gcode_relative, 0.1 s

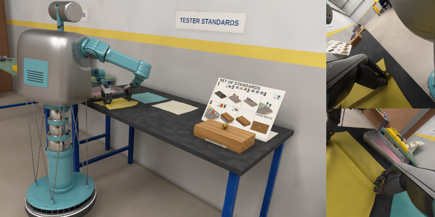R 421 -277 16, 0 0 -100, 34 94 0, 0, tips 17 41 125, 25 53 125, 2 48 125. L 232 -208 16, 0 -1 -100, 34 94 -1, 0, tips 15 -37 125, 22 -49 125, 2 -48 126. Base. Camera -1222 -1170 548, 89 33 -30, 37 -93 8

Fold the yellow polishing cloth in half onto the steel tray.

T2 G91 G1 X0.0 Y0.0 Z0.0 A0.0 B0.0 C0.0 S0.5
